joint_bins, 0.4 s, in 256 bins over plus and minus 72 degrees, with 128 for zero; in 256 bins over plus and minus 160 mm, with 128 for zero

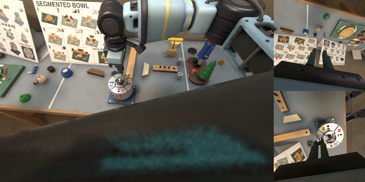R joints 101 19 -90 96 88 -89 8, 447 -38 149, 0 -1 -100, -94 35 0, 9. L joints 147 77 -118 122 82 -72 25, 467 381 315, 58 -1 -82, 30 94 19, 21. Torso joints 494. Base. Head -15 60. Camera 110 -17 541, 48 -13 -87, -26 -97 0

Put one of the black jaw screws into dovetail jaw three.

128 128 128 128 128 128 128 1 128 128 128 128 128 128 128 50 128 128 128 128 128 128
